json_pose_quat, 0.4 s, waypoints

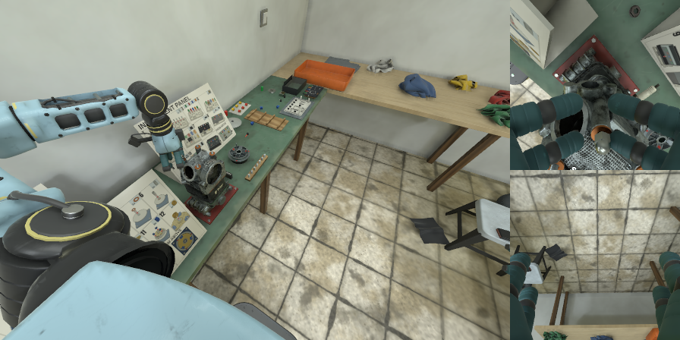R 419 -339 1138, 34 0 -94, 0 100 0, 112, tips 19 -66 131, 19 66 131, -19 66 131, -19 -66 131. L 342 471 1021, 1 0 -100, 66 75 0, 18, tips 18 17 109, 19 -17 109, -19 -17 109, -19 19 110. Base. Head 31 49. Camera 118 43 1465, 56 34 -75, 52 -85 0
{"right": {"position": [0.419, -0.339, 1.138], "rotation": [0.172, 0.001, 0.985, 0.001], "gripper": 0.112, "thumb": [0.019, -0.066, 0.131], "index": [0.019, 0.066, 0.131], "middle": [-0.019, 0.066, 0.131], "ring": [-0.019, -0.066, 0.131]}, "left": {"position": [0.342, 0.471, 1.021], "rotation": [0.003, 0.353, 0.935, -0.001], "gripper": 0.018, "thumb": [0.018, 0.017, 0.109], "index": [0.019, -0.017, 0.109], "middle": [-0.019, -0.017, 0.109], "ring": [-0.019, 0.019, 0.110]}, "base": [0.000, 0.000, 0.000], "head": [0.548, 0.850]}

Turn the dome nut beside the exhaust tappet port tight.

{"right": {"position": [0.419, -0.340, 1.137]}, "left": {"position": [0.353, 0.469, 1.021], "rotation": [0.002, 0.355, 0.935, -0.002], "thumb": [0.019, 0.017, 0.109], "middle": [-0.019, -0.017, 0.108], "ring": [-0.019, 0.017, 0.109]}}
